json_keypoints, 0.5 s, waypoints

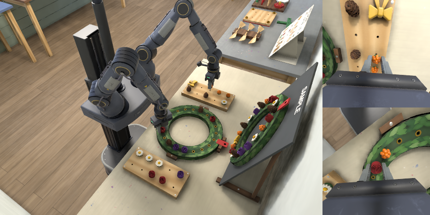R 344 -91 40, 0 0 -100, 45 89 0, 33. L 440 342 70, 0 0 -100, 0 100 0, 27. Base. Camera 825 -770 1105, -39 56 -73, 85 53 -5
{"right": {"points": [344.2, -90.9, 160.3, 332.4, -114.3, 40.3, 356.0, -67.4, 40.3]}, "left": {"points": [439.7, 341.5, 189.9, 439.7, 365.0, 69.9, 439.8, 318.5, 69.8]}, "base": [0.0, 0.0, 0.000]}

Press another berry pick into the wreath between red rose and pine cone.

{"right": {"points": [344.0, -91.1, 185.3, 329.3, -120.6, 65.2, 359.1, -61.1, 65.3]}, "left": {"points": [458.1, 293.9, 239.9, 457.8, 311.6, 119.9, 457.6, 276.4, 119.9]}, "base": [0.2, 0.1, 0.000]}
